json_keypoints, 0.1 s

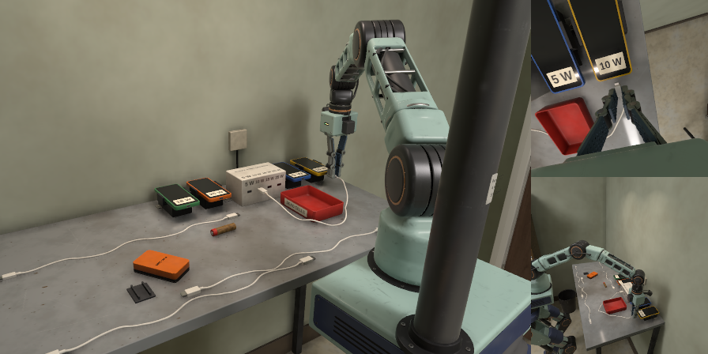R 548 -400 861, 1 -1 -100, -9 -100 1, 11. Base. Camera -269 574 1316, 71 -61 -36, -64 -77 3
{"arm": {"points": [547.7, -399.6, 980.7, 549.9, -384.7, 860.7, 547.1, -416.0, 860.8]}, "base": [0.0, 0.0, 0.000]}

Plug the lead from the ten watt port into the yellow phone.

{"arm": {"points": [553.7, -399.9, 979.7, 555.4, -390.7, 859.7, 553.7, -410.6, 859.8]}}
